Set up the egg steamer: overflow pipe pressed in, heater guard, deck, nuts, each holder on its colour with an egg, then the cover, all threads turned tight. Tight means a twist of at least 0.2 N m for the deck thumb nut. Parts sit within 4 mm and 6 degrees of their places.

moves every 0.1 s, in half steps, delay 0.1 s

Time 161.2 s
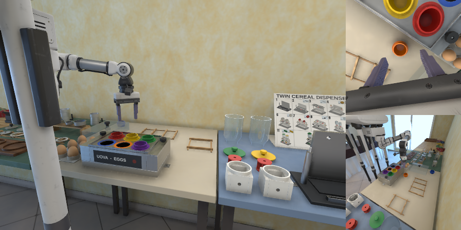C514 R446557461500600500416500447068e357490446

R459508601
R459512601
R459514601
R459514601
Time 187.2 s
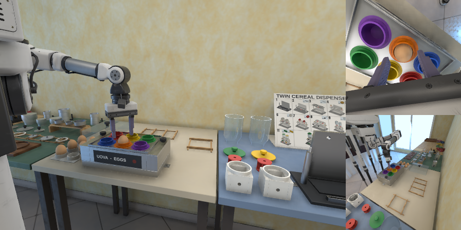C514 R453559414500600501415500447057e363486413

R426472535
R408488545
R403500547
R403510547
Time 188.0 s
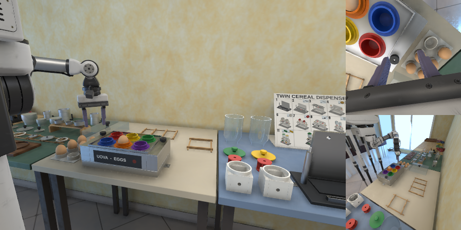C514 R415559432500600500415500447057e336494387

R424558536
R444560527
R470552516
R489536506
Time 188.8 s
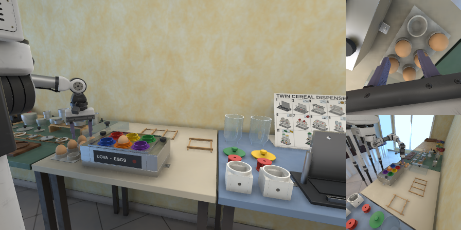C514 R400574439499600500415499447057e332501382

R502526499
R500536500502500499500
R500538500
R500532500
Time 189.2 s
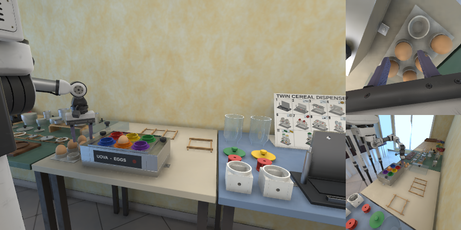C514 R400580439500600501415500447057e331505383

R500526500
R500514500
hold
R500500500
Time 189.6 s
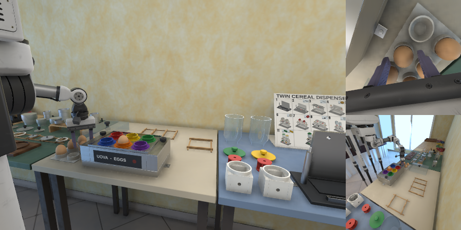C514 R400585439500600501415500447057e332507383

hold
R500500500500500500497
R500500500500500500496
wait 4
R500500500500500500497
hold
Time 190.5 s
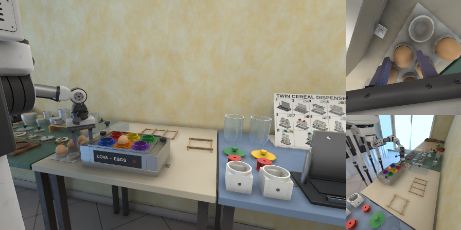C514 R400585439500600501415500447050e332507383

R500500500500500500497
hold
R500500500500500500497
hold
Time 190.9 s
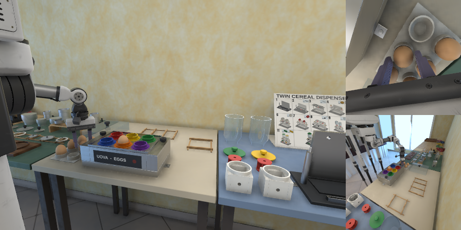C514 R400585439500600501415500447044e332507383

R500500500500500500497
hold
R500500500500500500497
hold
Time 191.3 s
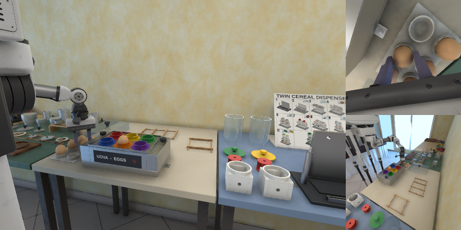C514 R400585439500600501415500447039e332507383

R500500500500500500497
hold
R500498500
R500480500
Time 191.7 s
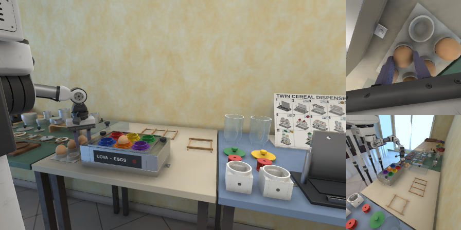C514 R400585439500600501415500447038e332506383

R502456499
R506432499
R513414500
R529408498
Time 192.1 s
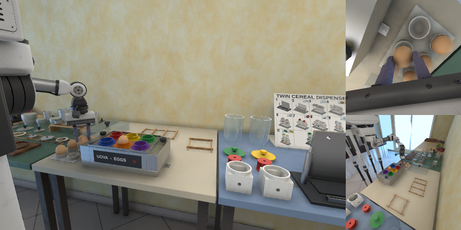C514 R401573439500600501415500447038e332499383

R547412495
R567428494
R582444492
R593466491
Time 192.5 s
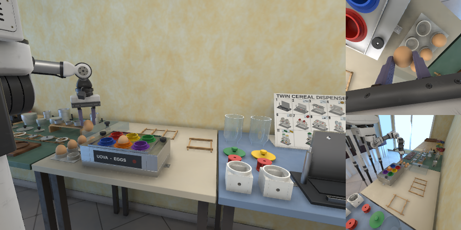C514 R412556438499600501415500447038e339490390

R599484490
R597504491
R588518491
R562524494499500498500
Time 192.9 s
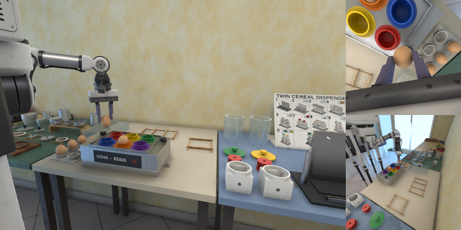C514 R434554436499600501415500447038e352488405

R537526496
R515516499
R504506500
hold
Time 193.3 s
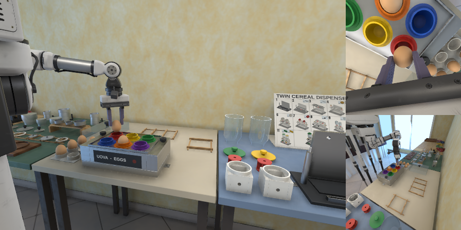C514 R441558436500600500415500447038e355489409

hold
R498518501
R498538501502502499500
R500544500
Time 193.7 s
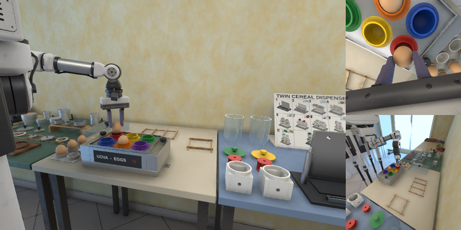C514 R441562436500600501415501447038e355492409

R500538500
R500522500
R500506500
hold
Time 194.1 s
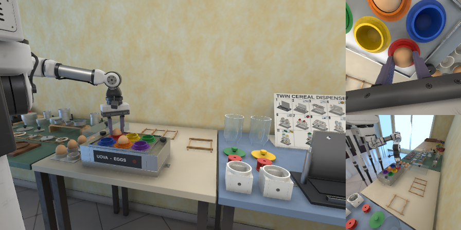C514 R441567436500600501415501448038e355494410

hold
R500500500500500500519
hold
hold
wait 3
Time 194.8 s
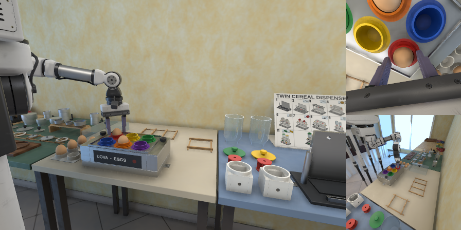C514 R441567436500600501415501448057e355494410

R500490500
R500472500
R495458503
R488452507
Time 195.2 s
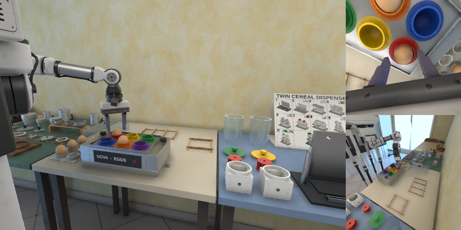C514 R440562436500600501415501448057e355491409

R470462516
R444482527
R427504537498498501500
R418518542
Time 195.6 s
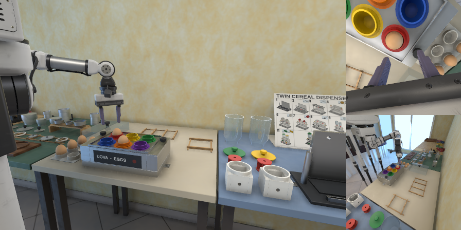C514 R429557441500600501415501447057e348490402

R416530543
R418536542
R425544538
R432548534
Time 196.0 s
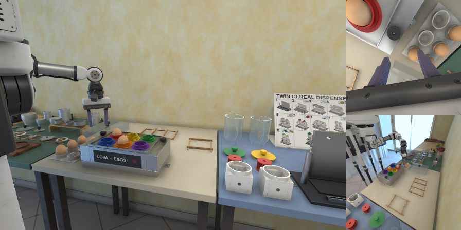C514 R412565450500600500415501447057e341496395

R448548526
R468542517501500502500
R486528508
R495512503
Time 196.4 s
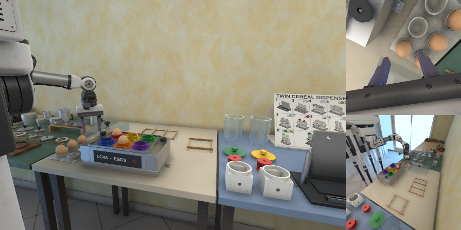C514 R404574454500600500415500447057e338500394

hold
hold
hold
R502512499
R502526499
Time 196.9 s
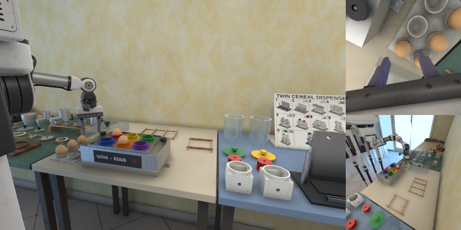C514 R403574454500600501415500447057e338501394

R500536500e500526504
R500538500
R500534500
R500526500
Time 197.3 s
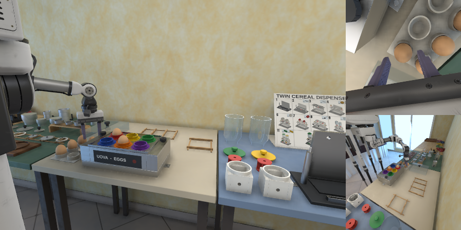C514 R404582454500600500415500447057e339506395

R500514500
hold
hold
hold
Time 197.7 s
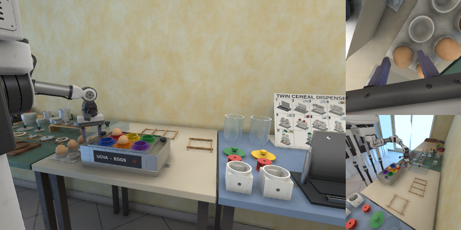C514 R404585454500600501415500447057e339507395

R500500500500500500497
R500500500500500500496
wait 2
R500500500500500500497
hold
R500500500500500500497
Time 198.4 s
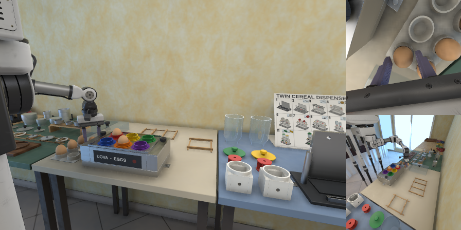C514 R404585454500600501415500447050e339507395

hold
R500500500500500500497
hold
R500500500500500500497
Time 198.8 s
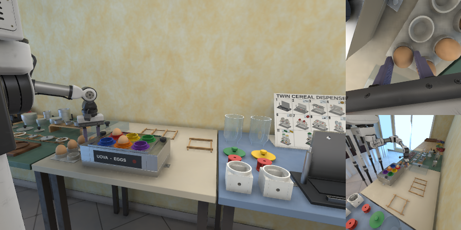C514 R404585454500600501415500447044e339507395

hold
R500500500500500500497
hold
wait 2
R500488500
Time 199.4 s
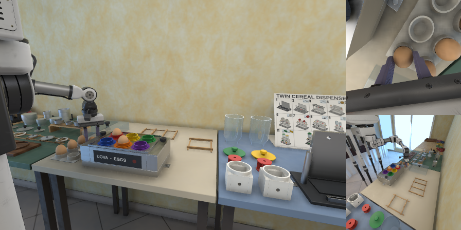C514 R403585454500600501415500447039e339507395

R500466500
R505440497
R513416495
R528408489
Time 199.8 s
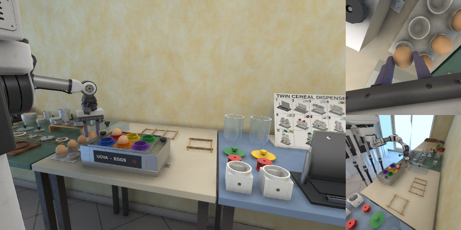C514 R405573454500600501415500447039e339500394

R547410482
R566422476
R580434471
R587446467
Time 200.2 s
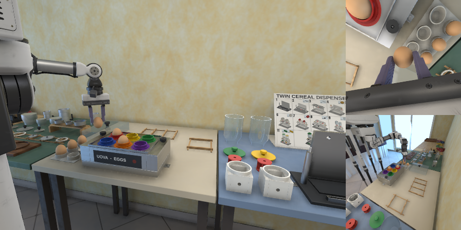C514 R418555449499600501415500447039e344491398

R592458464
R595468465
R598478463
R600486462
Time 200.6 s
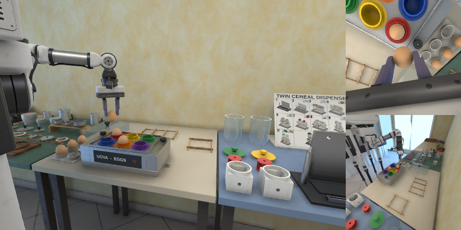C514 R439548441499600501415500447039e356485408

R600492462
R600500462499500498500
R600510462
R597522464
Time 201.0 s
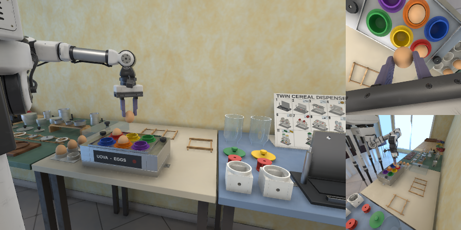C514 R461548433500600500415500447039e373483418

R589534466
R566542474
R538542486499502498500
R517532493
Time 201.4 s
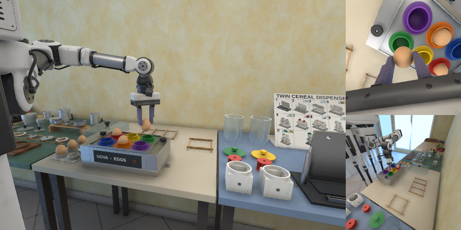C514 R476556427500600500415500447039e387486425

hold
hold
hold
hold
R498520501
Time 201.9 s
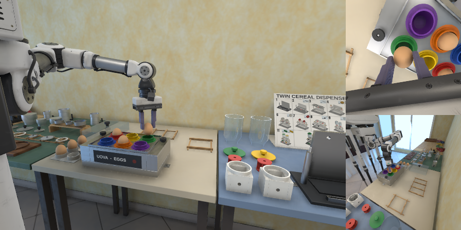C514 R477558427500600500415500448039e388487425

R498538501
R498544501
R500538500
R500522500
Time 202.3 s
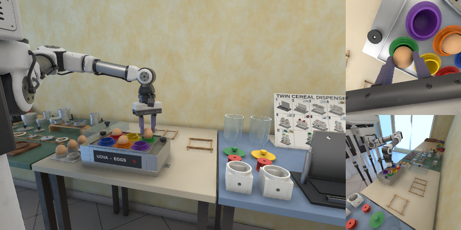C514 R476566427500600500415500448039e388491426

hold
hold
R500500500502500499518
hold
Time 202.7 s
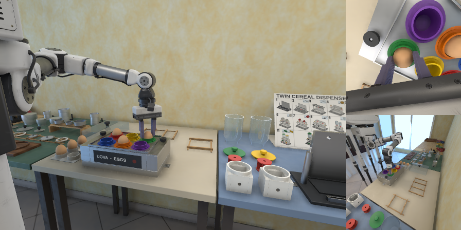C514 R477567427501600500415501448039e388491426

hold
hold
hold
hold
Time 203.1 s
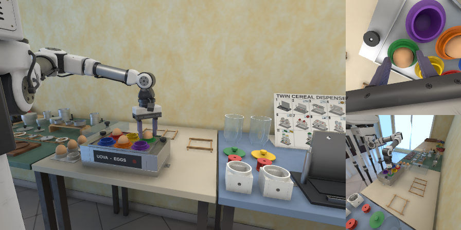C514 R476567427501600500415501448057e388491426

R500496500
R500478500
R497458499
R486448503500504500500
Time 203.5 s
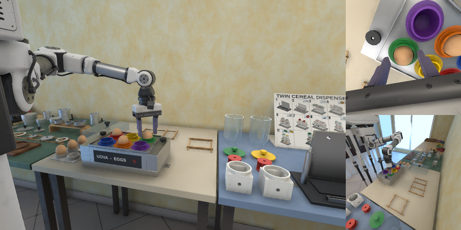C514 R476563427501600500415501448057e387489426

R469448505498512501500
R439460510498518501500
R411472516501520502500
R398482518500520500500
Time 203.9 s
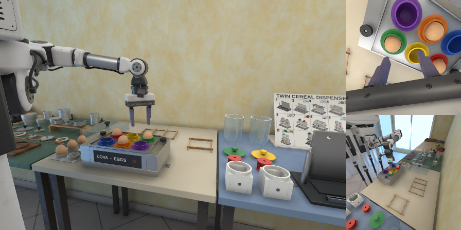C514 R464554429500600500409500458057e374485420

R395492520500520500500
R395498520501518502500
R395502520501518502500
R397506519498518501500
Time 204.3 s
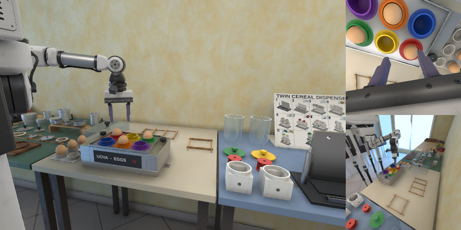C514 R441553433500600501404501472057e354488407

R396510517498518501500
R396514517501518502500
R397516519501518502500
R397520519501516502500
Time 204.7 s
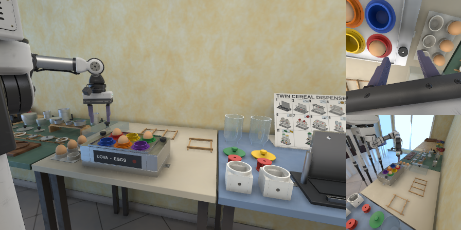C514 R418555437500600501401500485057e339493392

R397524519501516502500
R401532519500518500500
R403538518498520501500
R414548517499520503500
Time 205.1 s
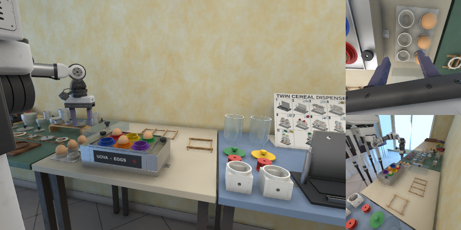C514 R396562441500600500400500499057e330499379

R426556515501518502500
R453552509501514502500
R477542503501508502500
R494524501
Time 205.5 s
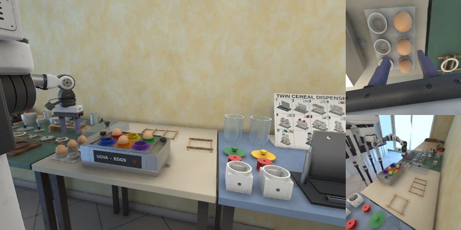C514 R384573443499600501400499509057e327504374

R498508501
hold
hold
R501512502500502500500
R501526502499502498500
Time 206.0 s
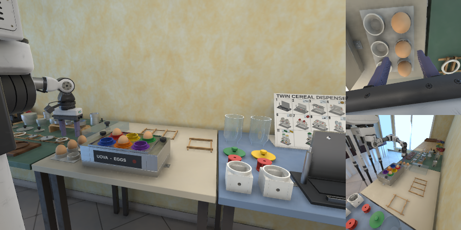C514 R384574443499600501400499510057e327505374

R500534500
R500536500
R500534500
R500526500
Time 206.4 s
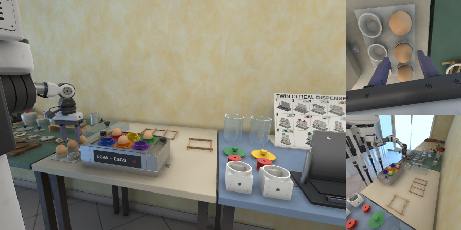C514 R384582443500600500401500510057e327509375

R500514500
hold
hold
R502500499
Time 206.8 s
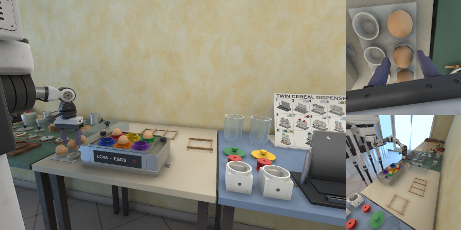C514 R384585443500600500401500510057e327510375

R502500499500500500497
R500500500
hold
R500500500500500500497
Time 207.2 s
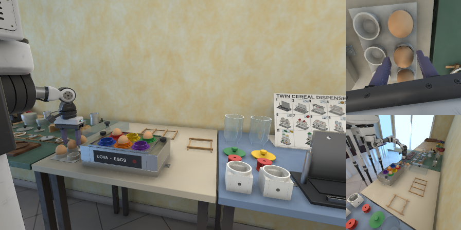C514 R384585443500600500401500510054e328510375

hold
R500500500500500500497
hold
R500500500500500500497
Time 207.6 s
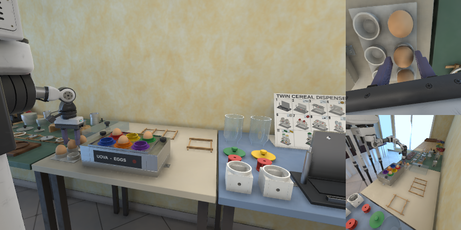C514 R384585443500600500401500510048e328510375

hold
R500500500500500500497
hold
R500500500500500500497
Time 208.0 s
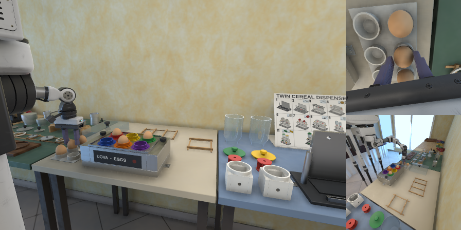C514 R384585443500600500401500510042e328510375

hold
R500500500500500500497
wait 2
R500496500
R500478500
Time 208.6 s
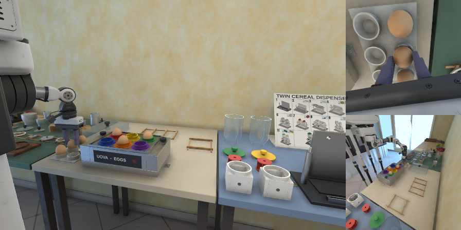C514 R384584443500600500401500510038e327510375

R502454499
R514430492500496500500
R532416488500490500500
R552420479500488500500
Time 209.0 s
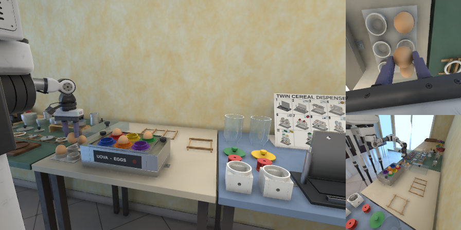C514 R388570442500600501400500507038e328502375

R572430473500486500500
R582442467500486500500
R588452465500486500500
R593460462499486498500
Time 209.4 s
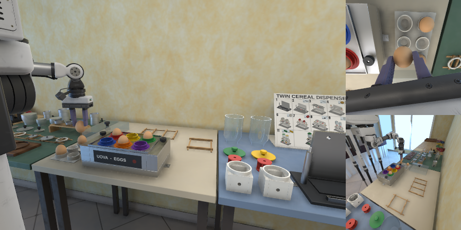C514 R405557435499600501400499496038e332494382

R596466463499486498500
R596472463499486498500
R597476462500486500500
R599482461500486500500
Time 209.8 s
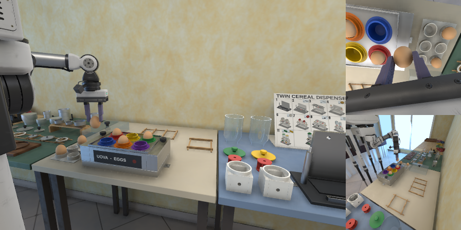C514 R426551427500600501401500486038e342487394

R600486462499486498500
R599490461499486498500
R599494461499484498500
R599502461499484498500e589488561
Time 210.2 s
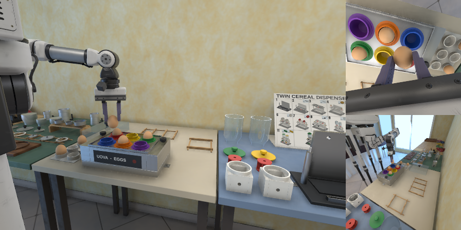C514 R448548418500600501403500474038e359481409

R599510461499484498500e595518567
R592520464500484500500e595526563
R582532470502486499500
R556538477501488497500
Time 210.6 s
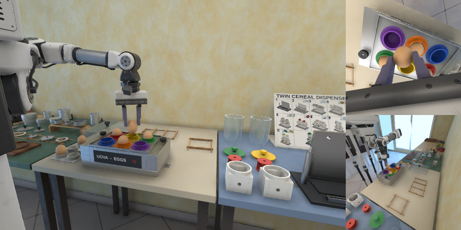C514 R468553410500600501407500463038e380484422

R527536488499490498500
R510522497
hold
hold
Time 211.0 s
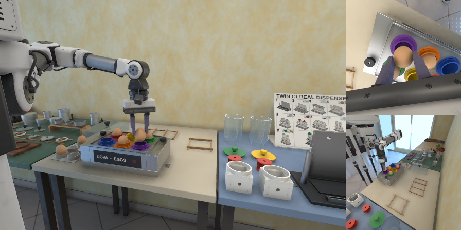C514 R472558409500600500409500459038e384486424

hold
hold
R500520500
R500538500
R500542500
